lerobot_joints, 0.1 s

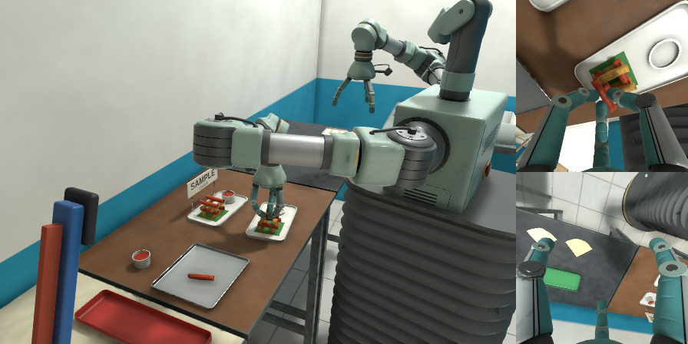R joints 106 63 -77 113 -130 146 86, 398 -337 272, 0 0 -100, 0 100 0, 142, tips 0 -82 147, 71 41 147, -71 41 147. L joints 96 41 -106 124 -122 100 -17, 394 190 65, -3 9 -99, 37 -92 -10, 12, tips 0 16 146, 10 -7 145, -10 -7 145. Torso joints 313. Base. Camera -164 933 628, 57 -71 -42, -78 -63 1
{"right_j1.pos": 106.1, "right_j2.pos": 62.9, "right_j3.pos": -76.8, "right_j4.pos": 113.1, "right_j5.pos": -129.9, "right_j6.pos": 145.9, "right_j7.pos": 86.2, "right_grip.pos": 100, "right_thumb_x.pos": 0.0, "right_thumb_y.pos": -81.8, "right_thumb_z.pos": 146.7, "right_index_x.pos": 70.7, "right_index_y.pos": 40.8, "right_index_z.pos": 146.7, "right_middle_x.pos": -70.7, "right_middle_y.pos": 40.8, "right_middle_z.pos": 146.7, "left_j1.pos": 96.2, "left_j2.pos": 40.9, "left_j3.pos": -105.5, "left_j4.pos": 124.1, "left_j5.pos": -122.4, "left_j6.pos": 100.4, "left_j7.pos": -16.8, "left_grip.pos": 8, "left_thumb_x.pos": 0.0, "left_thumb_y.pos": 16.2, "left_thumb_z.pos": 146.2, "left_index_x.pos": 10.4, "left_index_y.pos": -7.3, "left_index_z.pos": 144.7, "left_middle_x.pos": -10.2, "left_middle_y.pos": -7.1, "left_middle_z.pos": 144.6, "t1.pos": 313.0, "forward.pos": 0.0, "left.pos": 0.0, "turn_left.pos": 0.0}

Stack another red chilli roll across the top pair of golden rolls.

{"right_j1.pos": 106.1, "right_j2.pos": 62.9, "right_j3.pos": -76.8, "right_j4.pos": 113.1, "right_j5.pos": -129.9, "right_j6.pos": 145.9, "right_j7.pos": 86.2, "right_grip.pos": 100, "right_thumb_x.pos": 0.0, "right_thumb_y.pos": -81.8, "right_thumb_z.pos": 146.7, "right_index_x.pos": 70.7, "right_index_y.pos": 40.8, "right_index_z.pos": 146.8, "right_middle_x.pos": -70.7, "right_middle_y.pos": 40.8, "right_middle_z.pos": 146.8, "left_j1.pos": 95.2, "left_j2.pos": 40.9, "left_j3.pos": -105.8, "left_j4.pos": 123.7, "left_j5.pos": -123.0, "left_j6.pos": 99.7, "left_j7.pos": -16.6, "left_grip.pos": 0, "left_thumb_x.pos": 0.0, "left_thumb_y.pos": 12.9, "left_thumb_z.pos": 144.9, "left_index_x.pos": 9.8, "left_index_y.pos": -5.3, "left_index_z.pos": 143.9, "left_middle_x.pos": -9.3, "left_middle_y.pos": -5.3, "left_middle_z.pos": 143.9, "t1.pos": 313.1, "forward.pos": 0.0, "left.pos": -0.1, "turn_left.pos": 0.0}
